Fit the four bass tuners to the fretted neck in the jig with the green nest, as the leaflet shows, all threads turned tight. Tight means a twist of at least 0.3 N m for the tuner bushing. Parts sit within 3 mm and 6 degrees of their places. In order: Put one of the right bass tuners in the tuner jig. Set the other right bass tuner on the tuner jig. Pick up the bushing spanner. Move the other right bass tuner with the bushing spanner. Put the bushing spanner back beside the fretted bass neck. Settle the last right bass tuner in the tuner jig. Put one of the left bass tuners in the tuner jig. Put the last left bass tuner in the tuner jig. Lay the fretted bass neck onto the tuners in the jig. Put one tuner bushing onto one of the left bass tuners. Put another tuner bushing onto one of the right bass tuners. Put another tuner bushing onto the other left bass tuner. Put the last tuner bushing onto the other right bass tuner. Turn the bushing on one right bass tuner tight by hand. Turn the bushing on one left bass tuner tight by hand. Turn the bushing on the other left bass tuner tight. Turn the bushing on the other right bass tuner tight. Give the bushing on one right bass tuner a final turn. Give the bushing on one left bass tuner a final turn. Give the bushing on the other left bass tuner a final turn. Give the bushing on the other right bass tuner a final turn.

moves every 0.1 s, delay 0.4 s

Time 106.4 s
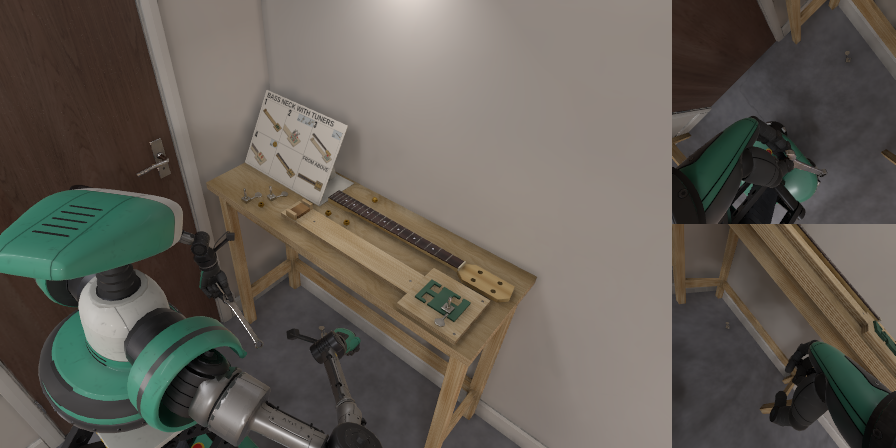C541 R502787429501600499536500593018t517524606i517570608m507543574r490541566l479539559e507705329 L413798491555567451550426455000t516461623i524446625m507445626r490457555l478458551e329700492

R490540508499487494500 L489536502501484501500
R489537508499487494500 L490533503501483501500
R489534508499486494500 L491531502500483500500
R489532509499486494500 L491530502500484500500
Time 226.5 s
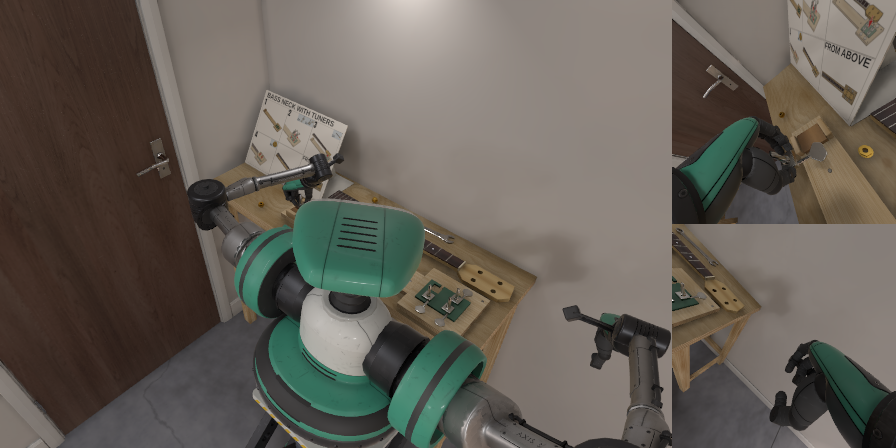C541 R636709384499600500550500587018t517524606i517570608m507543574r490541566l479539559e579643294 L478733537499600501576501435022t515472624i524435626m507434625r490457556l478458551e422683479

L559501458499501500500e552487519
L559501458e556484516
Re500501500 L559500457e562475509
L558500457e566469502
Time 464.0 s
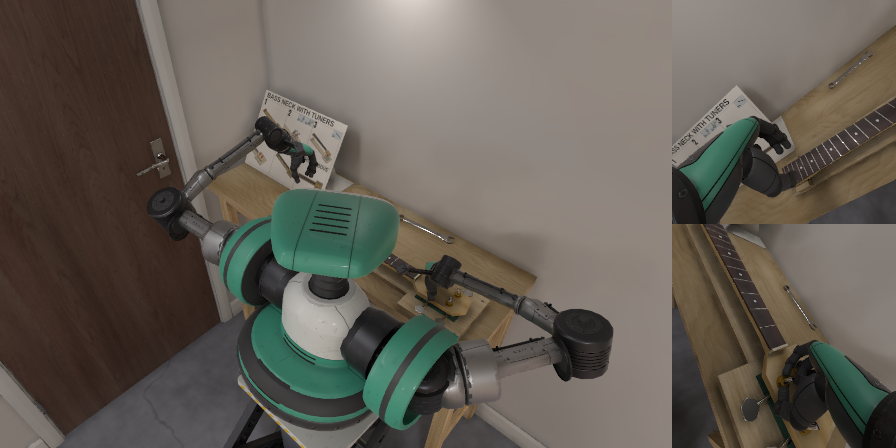C541 R567750459501600500516500599008t515531606i519563609m506543569r490541561l478540555e611678368 L476705539500600500432500427033t515477624i523429625m506429625r490460566l479461560e398686472

Ri498501500r500499503l500500502
R500496500t501500500m500500503r500500502
R500489500m500501503r500500502
R500482500m500501503l501500501
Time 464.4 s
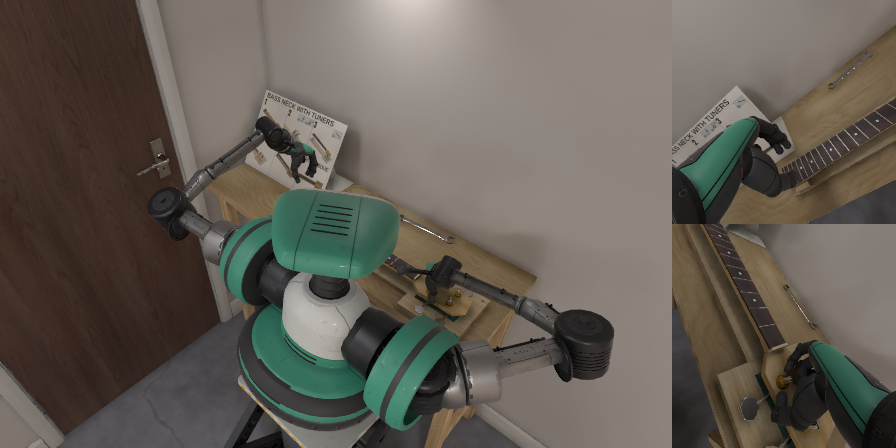C541 R566750459501600500516500599018t516524606i518571608m506543572r490541563l478540557e611678368 L476705539500600500432500427033t515477624i523429625m506429625r490460566l479461560e398686472

R500479500m500500501
R500475500m500500499
R500469499m500500499l500499501e498484495
R502465496e499482489
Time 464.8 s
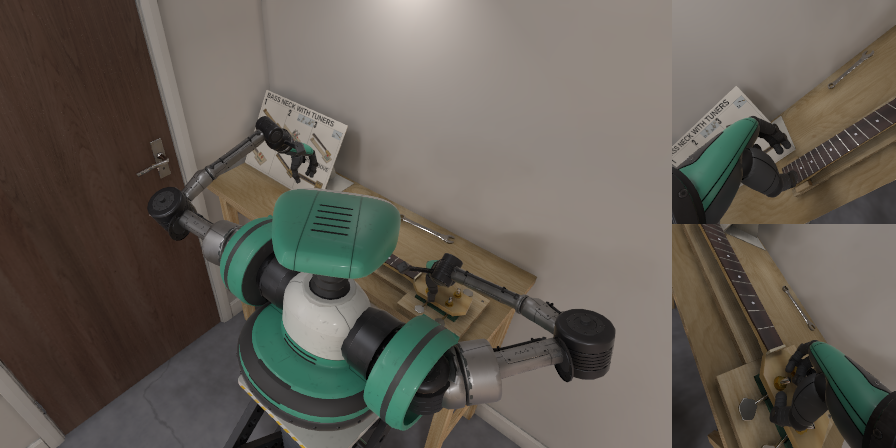C541 R567746459501600500516500599018t516524606i517571608m506544575r490540566l478540558e611676367 L476705539500600500432500427033t515477624i523429625m506429625r490460566l479461560e398686472

R507464488e500485479
R513468479e500491468
R518470473e500494460
R519473470e498498459
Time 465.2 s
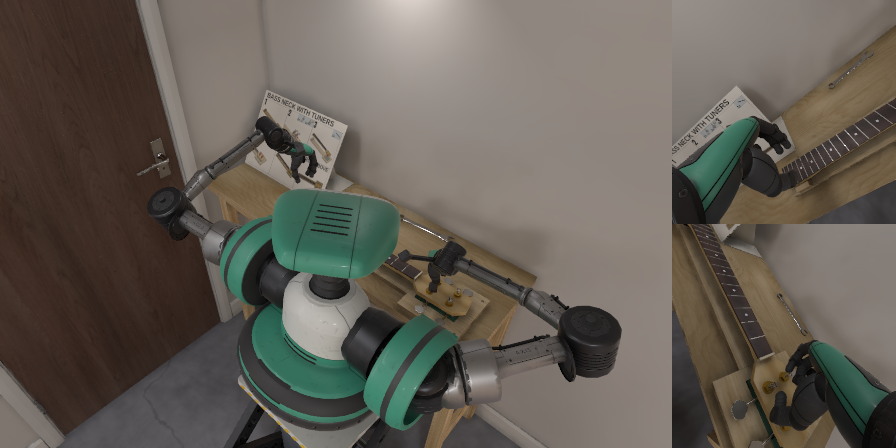C541 R567732458501600500516500599018t517524606i517571608m506544574r490540566l478539559e610670364 L476705539500600500432500427033t515477624i523429625m506429625r490460566l479461560e398686472

R519474471e497501458
R516479476e496502466
R510487486e497500480
R504494494
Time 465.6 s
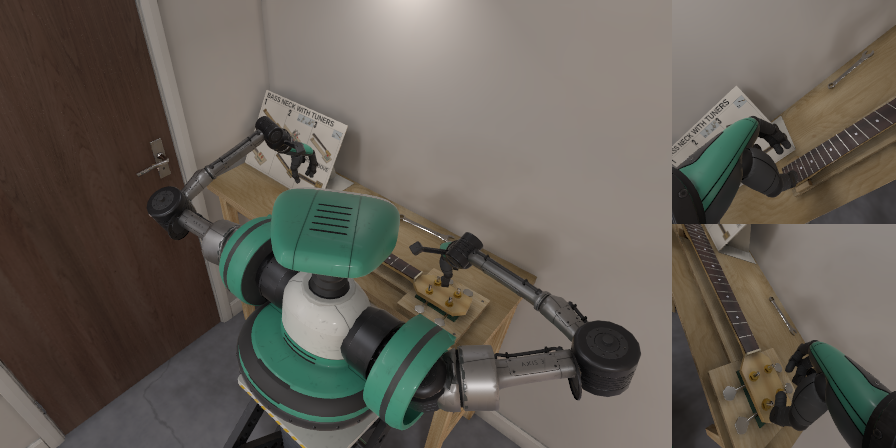C541 R573722449501600500516500599018t517524606i517571608m506544574r490540566l478539560e610668350 L476705539500600500432500427033t515477624i523429625m506429625r490460566l479461560e398686472

R501498498
R501500499500500500500
hold
hold
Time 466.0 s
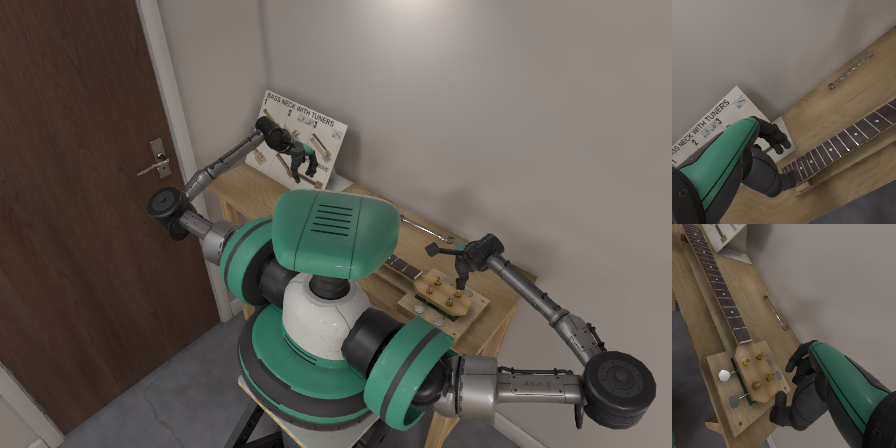C541 R578716442501600500516500599018t517524606i517571608m506544574r490540566l478539560e609668340 L476705539500600500432500427033t515477624i523429625m506429625r490460566l479461560e398686472

hold
hold
hold
hold
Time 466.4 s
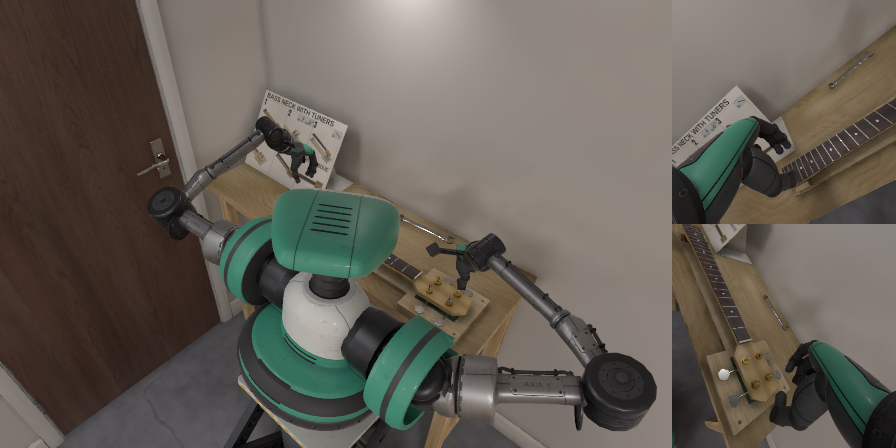C541 R578716442501600500516500599018t517524606i517571608m506544574r490540566l478539560e609668340 L476705539500600500432500427033t515477624i523429625m506429625r490460566l479461560e398686472

hold
hold
hold
hold
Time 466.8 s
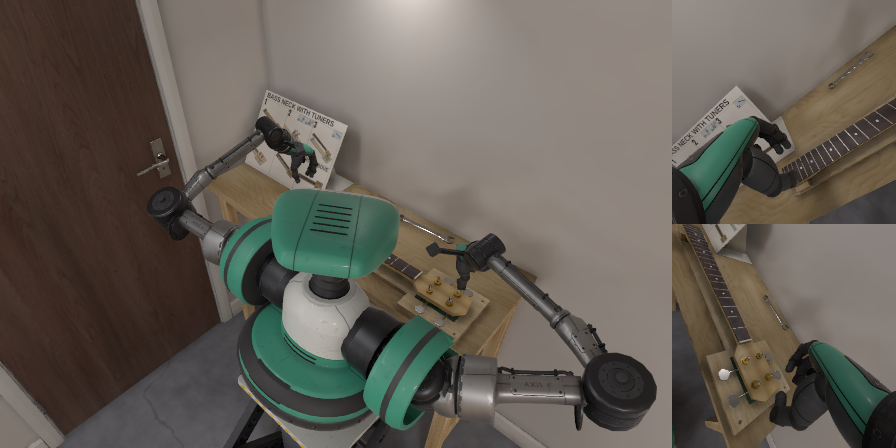C541 R578716442501600500516500599018t517524606i517571608m506544574r490540566l478539560e609668340 L476705539500600500432500427033t515477624i523429625m506429625r490460566l479461560e398686472

hold
hold
hold
hold
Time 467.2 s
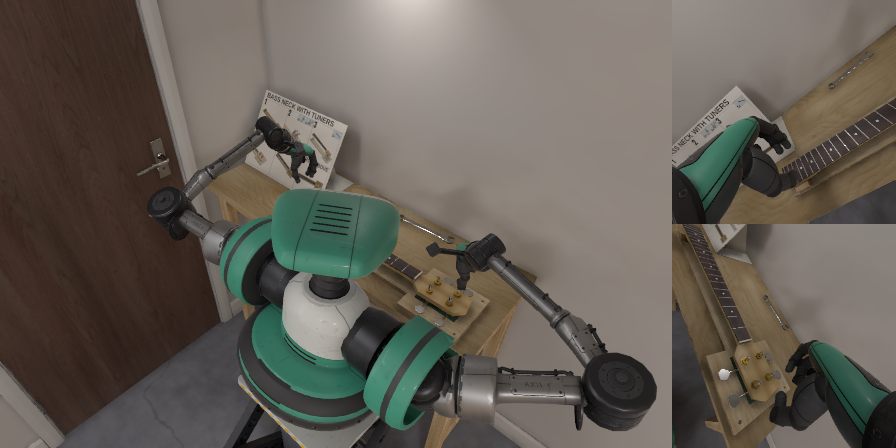C541 R578716442501600500516500599018t517524606i517571608m506544574r490540566l478539560e609668340 L476705539500600500432500427033t515477624i523429625m506429625r490460566l479461560e398686472

done
